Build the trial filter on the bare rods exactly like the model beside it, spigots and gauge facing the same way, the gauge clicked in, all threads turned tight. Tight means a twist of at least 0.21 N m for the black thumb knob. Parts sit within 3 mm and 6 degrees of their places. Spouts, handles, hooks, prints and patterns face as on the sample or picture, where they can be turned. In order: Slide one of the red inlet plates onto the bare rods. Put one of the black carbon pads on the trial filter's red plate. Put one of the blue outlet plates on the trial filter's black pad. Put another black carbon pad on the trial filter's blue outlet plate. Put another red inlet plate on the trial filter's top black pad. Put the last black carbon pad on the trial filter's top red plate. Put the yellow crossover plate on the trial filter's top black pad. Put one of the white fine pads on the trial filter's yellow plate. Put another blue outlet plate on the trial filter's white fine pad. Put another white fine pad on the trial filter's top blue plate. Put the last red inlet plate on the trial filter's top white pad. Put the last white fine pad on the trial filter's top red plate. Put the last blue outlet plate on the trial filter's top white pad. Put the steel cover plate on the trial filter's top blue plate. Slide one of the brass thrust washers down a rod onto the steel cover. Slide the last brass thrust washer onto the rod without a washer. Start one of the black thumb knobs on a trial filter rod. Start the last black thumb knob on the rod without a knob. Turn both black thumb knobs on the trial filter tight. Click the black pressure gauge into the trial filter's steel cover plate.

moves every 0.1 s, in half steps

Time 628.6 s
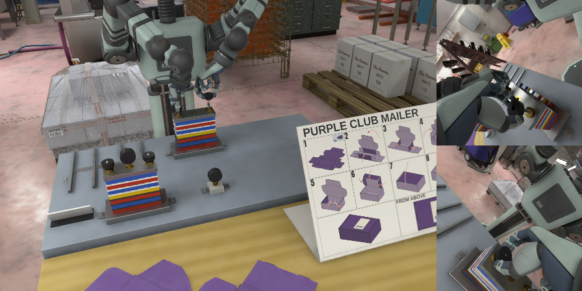C530 R460621525499600500473500596024t514519604i520555605m505557605r491536547e421542546 L485614532500600500600500509024t513480604i521443605m505444604r492464547e539537592

Rt500515497
hold
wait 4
L498502501
L498506499502500499500
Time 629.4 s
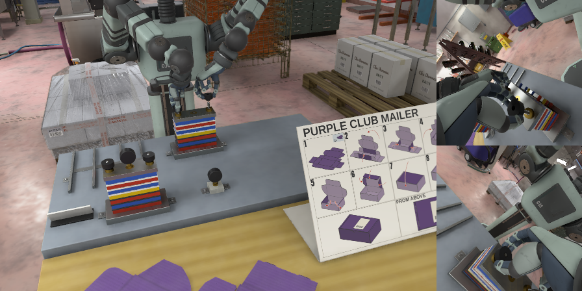C530 R460621525499600500473500596024t514519605i520555605m505557605r491536547e421542546 L484615533500600500600500509024t513480604i521443605m505444604r492464547e539537592

L498508499
L498508501
L499506502
Rt499515496 L499506502
